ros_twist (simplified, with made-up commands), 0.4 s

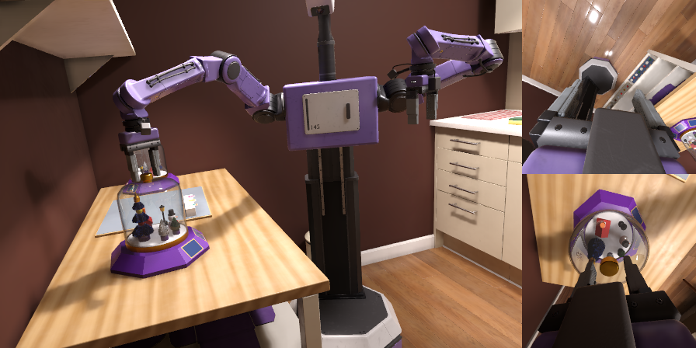R 559 -541 240, 0 0 -100, -75 66 0, 52. L 361 250 302, 0 0 -100, 71 -71 0, 94. Base. Camera 1511 -90 459, -96 -13 -24, -11 99 -10

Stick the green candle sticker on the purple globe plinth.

right_twist: {linear: {x: 0.001, y: 0.000, z: 0.077}, angular: {x: 0.00, y: 0.00, z: 0.00}}
right_gripper: {position: 0.052}
left_twist: {linear: {x: 0.000, y: 0.000, z: 0.000}, angular: {x: 0.00, y: 0.00, z: 0.00}}
left_gripper: {position: 0.094}
cmd_vel: {linear: {x: 0.000, y: 0.000}, angular: {z: 0.000}}
